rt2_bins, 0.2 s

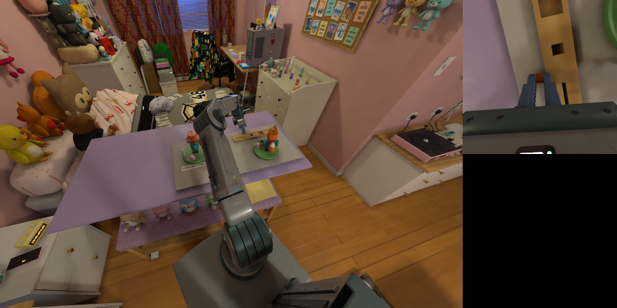R 588 -432 42, -12 -26 -96, -91 42 0, 12. Camera -12 103 680, 55 -40 -73, -59 -81 0

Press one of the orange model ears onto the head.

0 128 128 132 128 128 128 254
